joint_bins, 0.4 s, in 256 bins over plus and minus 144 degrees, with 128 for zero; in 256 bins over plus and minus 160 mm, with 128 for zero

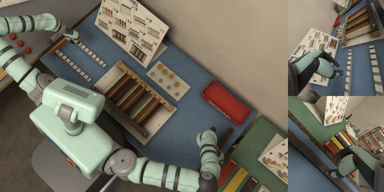R joints 97 87 -126 106 -140 82 -67, 412 -513 884, -1 1 -100, 3 -100 -1, 35, tips 12 16 105, 17 63 105, 3 63 105. L joints 47 120 -67 121 150 -35 -50, 357 401 981, 0 0 -100, -70 71 0, 5, tips 13 -26 105, 13 -52 106, 6 -36 62. Torso joints 259. Base. Camera 6 -306 2305, 27 18 -95, 67 -74 5

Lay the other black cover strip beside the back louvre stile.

127 127 128 128 128 127 129 112 128 128 128 128 128 128 128 128 128 128 128 128 128 128 128 128 18 128 128 128 128 128 128 128 128 128 128 128 128 128
